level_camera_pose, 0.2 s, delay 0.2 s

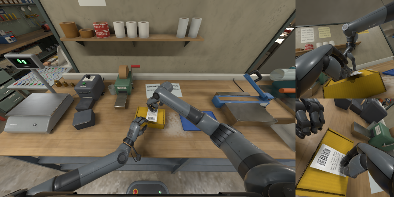R 46 588 454, 21 97 -9, -90 23 38, 8, tips 17 35 123, 24 58 126, 6 62 126, -14 58 121. L -13 560 324, 59 44 68, 2 83 -55, 20, tips 17 -29 124, 25 -65 125, 6 -65 125, -14 -65 121. Base. Head 0 46. Camera 1536, 0 72 70, 100 0 0
R511647364521597491410523538008t500500500i500500500m500500500r500500500 L497640331559544568502583445020t500500500i500500500m500500500r500500500 B500500500 E500500

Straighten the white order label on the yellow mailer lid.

R511645356522597490411524538014i501509501m500498499 L480633327559544568502583444066t500525500i503475500m500475499r498475500
